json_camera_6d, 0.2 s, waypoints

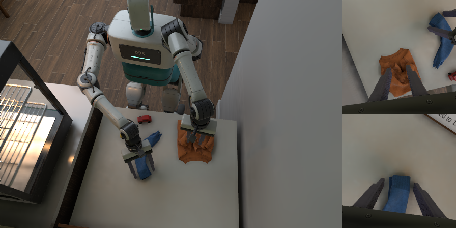R -129 276 1084, 16 79 59, -91 34 -21, 79. L 101 112 971, -1 50 87, -97 -22 11, 40. Base. Camera 1829, 1 -50 -87
{"right": {"position": [-0.129, 0.276, 1.084], "rotation": [0.372, 0.503, -0.781, -0.915, 0.342, -0.215], "gripper": 0.079}, "left": {"position": [0.101, 0.112, 0.971], "rotation": [-0.242, 0.841, -0.484, -0.970, -0.217, 0.107], "gripper": 0.040}, "base": [0.000, 0.000, 0.000]}

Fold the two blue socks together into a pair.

{"right": {"position": [-0.127, 0.276, 1.084], "rotation": [0.366, 0.506, -0.781, -0.916, 0.342, -0.208], "gripper": 0.071}, "left": {"position": [0.101, 0.112, 0.970], "rotation": [-0.240, 0.843, -0.482, -0.971, -0.215, 0.108], "gripper": 0.040}, "base": [0.000, 0.000, 0.000]}
